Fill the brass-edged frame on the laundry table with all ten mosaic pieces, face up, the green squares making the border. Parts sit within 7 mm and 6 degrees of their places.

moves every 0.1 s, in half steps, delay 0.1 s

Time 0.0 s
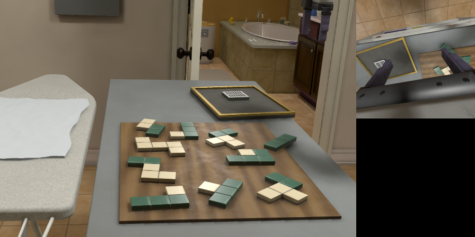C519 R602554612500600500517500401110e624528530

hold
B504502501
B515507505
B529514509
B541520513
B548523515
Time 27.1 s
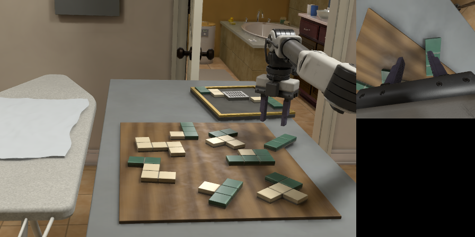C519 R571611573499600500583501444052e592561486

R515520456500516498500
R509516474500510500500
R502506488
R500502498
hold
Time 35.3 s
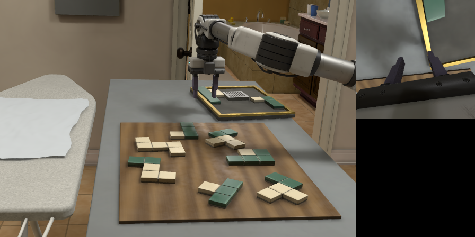C519 R524610629500600500598500520052e562554547

R475500403498504500500
R477500403
R477502403500504500500
R475504405
R475508407500504500500
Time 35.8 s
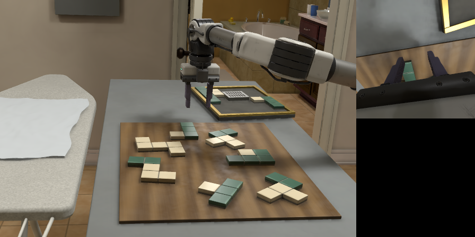C519 R517610600500600500599500516052e566554526

R479512415
R482516425498504500500
R484518439
R487520458500502500500
R493516476
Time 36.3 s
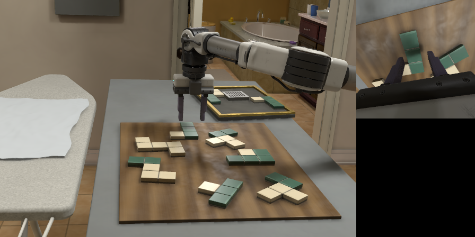C519 R512614580500600500599500513052e572557512

R498508490
hold
hold
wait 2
R498510498500502498500
R498520498
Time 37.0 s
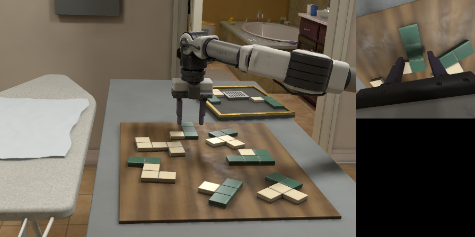C519 R512615578500600500599500513052e572558510

R498524500
R500520500
R500510500
hold
R500500500500500500473
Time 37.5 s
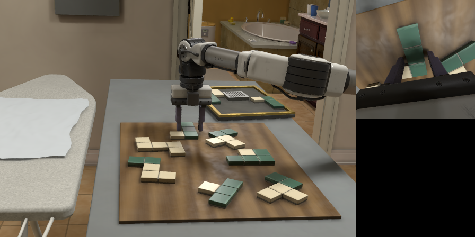C519 R511620577501600500599499512052e572560510

hold
hold
hold
hold
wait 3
R500486500
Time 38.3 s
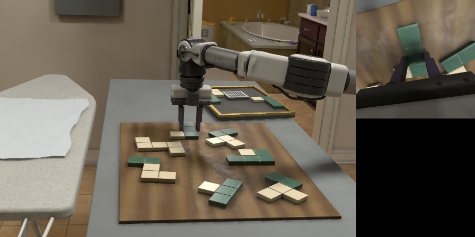C519 R511620577501600500599499512037e572560510

R500472502
R506464512
R515462524
R527466539498498500500
R538470555
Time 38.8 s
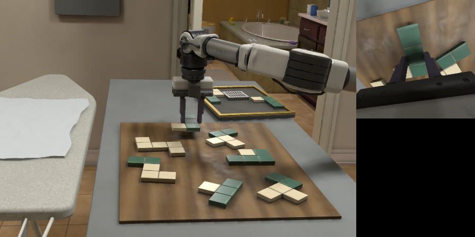C519 R513613580501600500599499512037e572557512

R548478570500498500500
R552484580500498500500
R555490584500496500500
R557492586
R557496586500498500500
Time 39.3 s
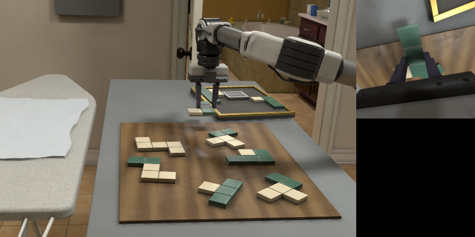C519 R525608599500600499599500515037e569552521

R555498586500496500500
R557500586
R557498586500498500500
R557498586500498500500
R557498586500496500500
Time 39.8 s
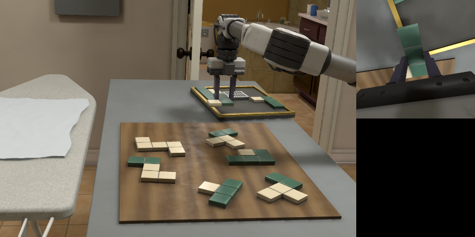C519 R541608623500600499598500517037e565550537

R555500586
R555500588502498500500
R557498588502498500500
R557498586500496500500
R555500586
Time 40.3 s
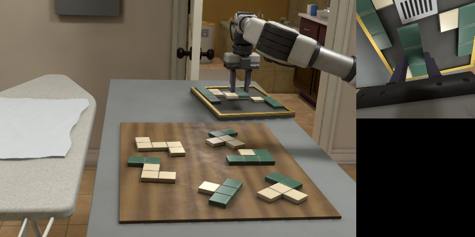C519 R556608647500600500598500520037e564549557

R555502586500498500500
R555504586502498500500
R553506582502498500500
R548512574500496500500
R542514561
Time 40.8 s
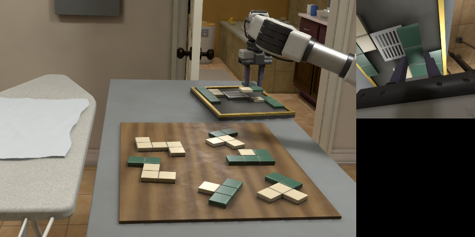C519 R571609670501600499597500522037e568550580

R531516545
R519516531
R510510514500498500500
R504504504
hold
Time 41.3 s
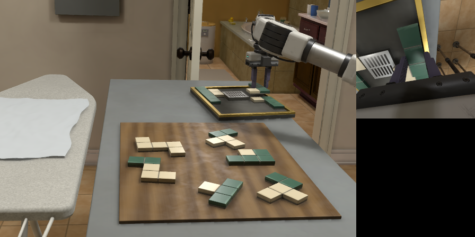C519 R579613682500600499597500524037e572553592

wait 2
R500500500
R500504498
R500508498
R500508500
R500508500
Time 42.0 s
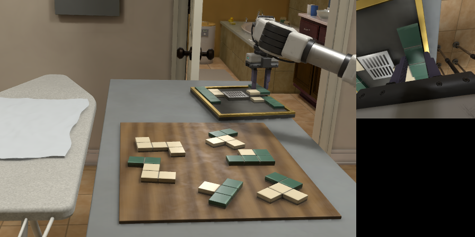C519 R579614682500600499597500525037e572553592

R500508500
R500510500
R500510500
R500508500
R500506500
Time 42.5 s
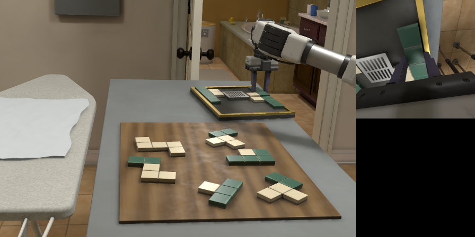C519 R579617682500600499597500525037e571555592

R500504500
hold
R500502498500500500500
hold
hold
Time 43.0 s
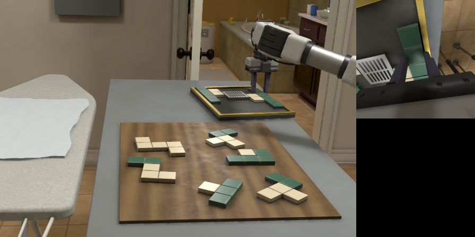C519 R579618682500600500597500525037e571555592

R500498500500500500500
hold
hold
hold
R500500500500500500510
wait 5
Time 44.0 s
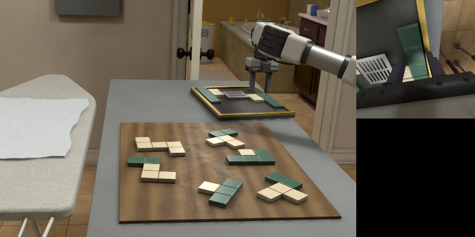C519 R578618681500600500597500525047e571555591

hold
R502492500
R502482500498500500540
R496476490498498500540
R491476478500496500531
R483478457500496500500
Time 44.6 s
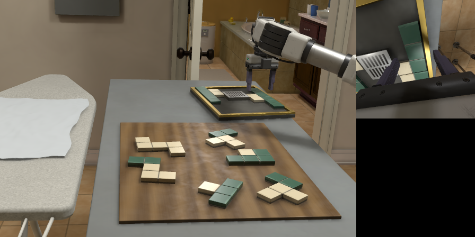C519 R578614680500600499597500526083e571553591

R476480439500494500500
R468484421500492500500
R465488411500492500500
R463492405500492500500
R461496401500492500500
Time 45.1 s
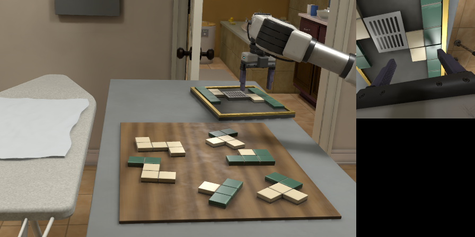C519 R571610661500600500595500532092e566549573

R461498399498492500500
R461500401498492500500
R461500401498492500500
R461500401500494498500
R461500401500494498500
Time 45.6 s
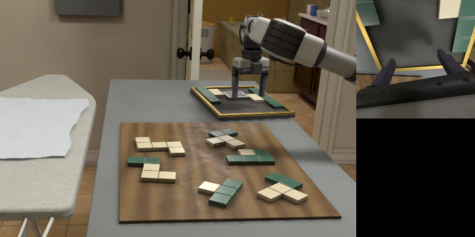C519 R560609633500600500592500539092e565546546

R461502401498492500500
R461500401498492500500
R459500401500492500500
R461502401500492500500
R461502401498492500500
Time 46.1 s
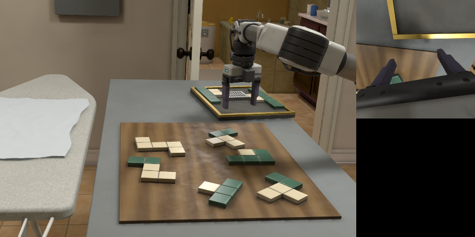C519 R549609605500600500589500545092e571547520

R461504403498494500500
R461508405500494500500
R465514413500492500500
R470516425500492500500
R478518445500494500500
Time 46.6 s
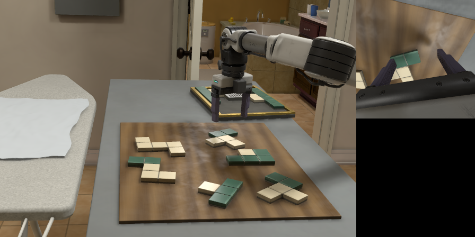C519 R539612580500600500586500551092e581549501

R485518462498494500500
R491514480
hold
R500500500
hold
R500500500
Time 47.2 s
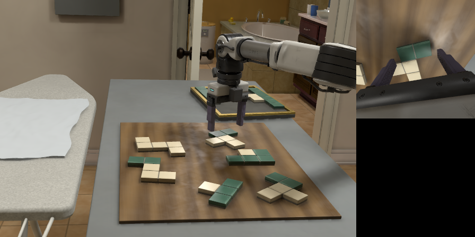C519 R537615573500600499584500554092e584551496

R500508500
R498520500502498500500
R498524502
R498520500
R500510500
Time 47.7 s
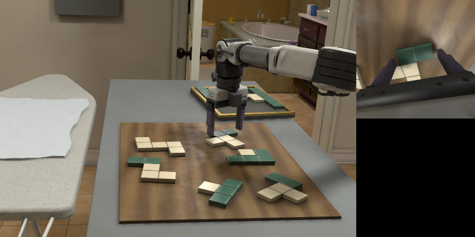C519 R536619573500600500584500555092e584553496

hold
hold
R500500500500500500473
hold
hold
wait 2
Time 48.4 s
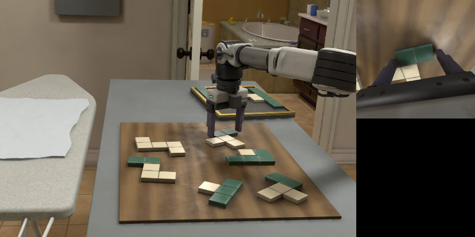C519 R536620573500600500584500555081e584554496

hold
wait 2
R500488500
R500474502
R504464514500502502500
R509460528498504502500
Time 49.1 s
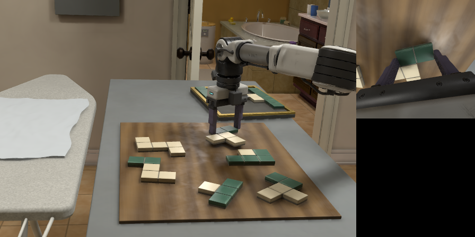C519 R536616573500600501584500555078e584553496

R514466550498506500500
R516472569500506500500
R521478585500506500500
R525482595500508500500
R529488603500508500500
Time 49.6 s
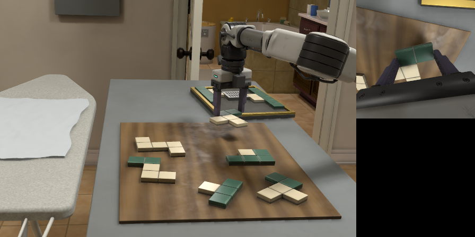C519 R541609591500600500587500550078e578548506

R529494605500506500500
R527498605500506500500
R527498605500508500500
R529498605500508502500
R529498605500508502500
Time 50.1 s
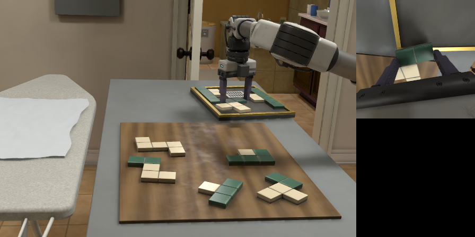C519 R548608620500600500590500544078e568546529

R529498605500508500500
R529498607500506500500
R527498607500506500500
R527498605502508500500
R529498605502508502500
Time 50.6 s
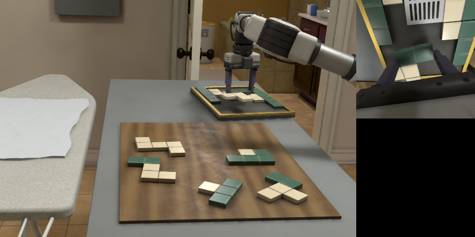C519 R556608649500600500593500538078e565547557

R529498605500508502500
R527498607500506500500
R527500607500506500500
R527504603500508502500
R525506599502508502500
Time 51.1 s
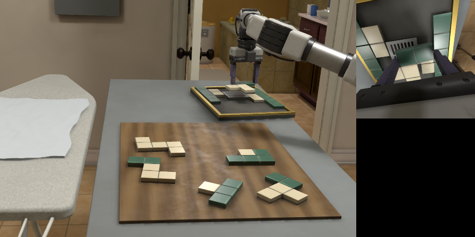C519 R563608678500600499595500531078e570551585

R521510589502508500500
R520514577500506500500
R514516556500506502500
R509516536
R501510518
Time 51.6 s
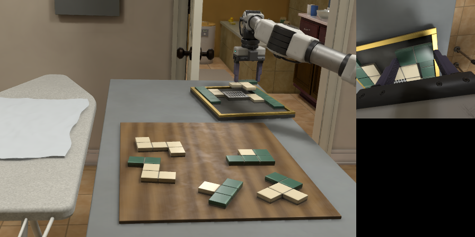C519 R569612699500600499597501525078e581557608

hold
hold
hold
hold
R500498500500502500500
R500502498
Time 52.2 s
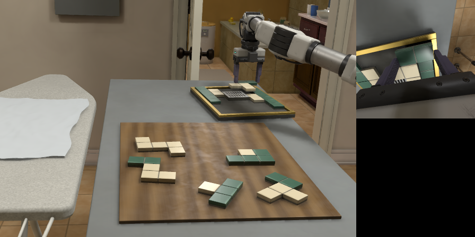C519 R569613700499600500597501525078e583558611

R498504498
R498506498
R500508500
R500508500
R500508500
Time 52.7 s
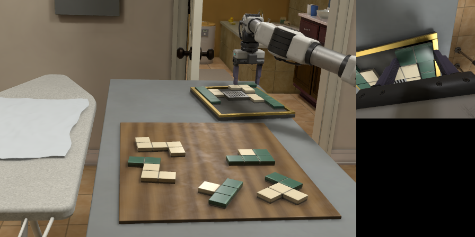C519 R569615700500600500597500524078e582559610

R500508498
R500508498
R500508500
R500506500
R500504500
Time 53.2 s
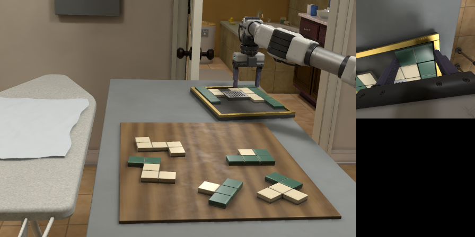C519 R569618700500600500597500524078e582560610

hold
R500500500
hold
hold
R502500500
R502502500500500500510
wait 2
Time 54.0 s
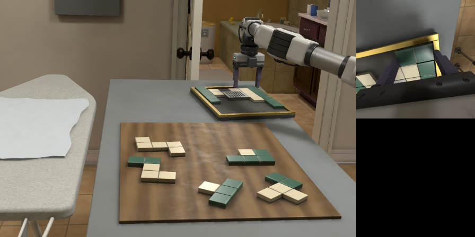C519 R569618700500600500597500524078e582560610

hold
R500498500
R500488500
R500480498500500500504
R498476486500502500500
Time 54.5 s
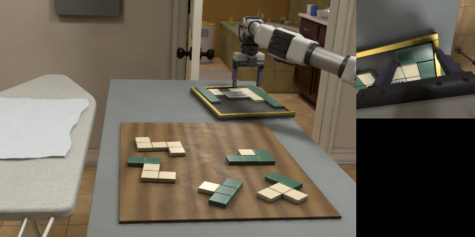C519 R569617700500600500597500524091e582560610

R495474470500506500500
R488476448500508500500
R484482429500508500500
R481486411500508500500
R479490399500508500500
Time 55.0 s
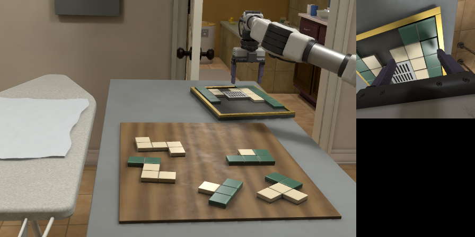C519 R566611687499600500598501518092e575555599

R477494393498510500500
R477496391498510498500
R477500389498508498500
R477500389500508500500
R477500389500510500500
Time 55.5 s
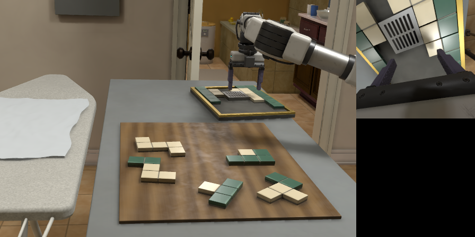C519 R561610658499600500600501510092e565550570

R477500389498510498500
R475502391498510498500
R475502391498508498500
R477500389500508500500
R477500389500510500500
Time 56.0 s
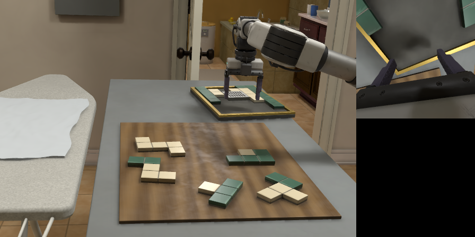C519 R554610627500600500600500501092e565549540

R477500391498510500500
R477500391498508498500
R477500391500508498500
R477500391500510500500
R475500391498510500500
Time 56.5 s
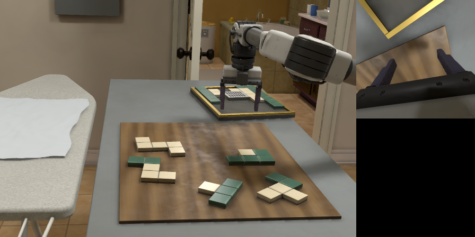C519 R548610597500600501600500492092e573550513

R475500391498510500500
R477500391500508500500
R477502391500508500500
R477500393498510500500
R475500393498510500500
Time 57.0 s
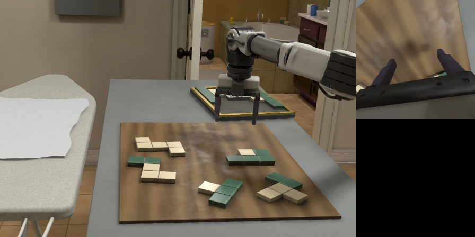C519 R542610567500600501599500483092e588554491

R475500391500508500500
R477500391500508500500
R477500391498510500500
R475500391498510500500
R475500391500508500500
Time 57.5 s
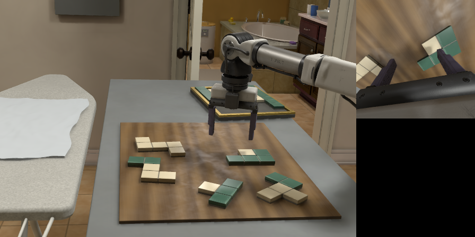C519 R536610537500600500597500474092e602558478

R475500391500508500500
R477500391498510500500
R477502391498510502500
R477506393500508502500
R477510397500508500500
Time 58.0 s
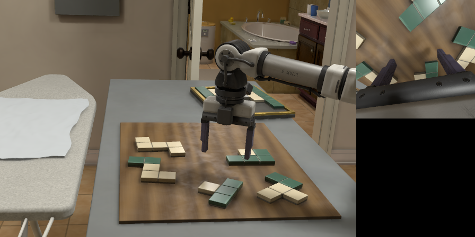C519 R530610507500600500594500466092e612561472

R479514409498510500500
R482516423498510500500
R486518442500508500500
R491518462
R495512482498502502500
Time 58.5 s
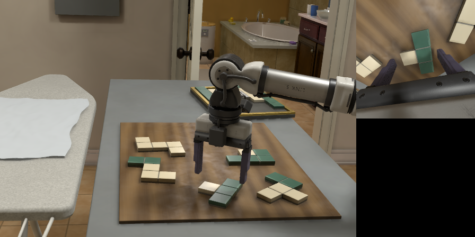C519 R526614486501600501591500459092e614564471

hold
R500500500
hold
R500502500
R500510502
R500520502500500498500
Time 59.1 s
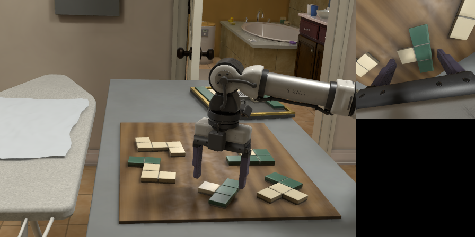C519 R525616485500600500591500458092e614565471

R500522500
R498518500
R500510500
R500504500
hold
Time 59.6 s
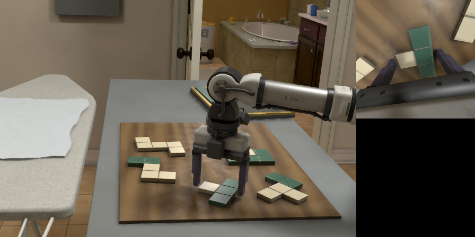C519 R525620485501600500591499458092e614567471

R500500500500498500473
hold
hold
hold
hold
hold
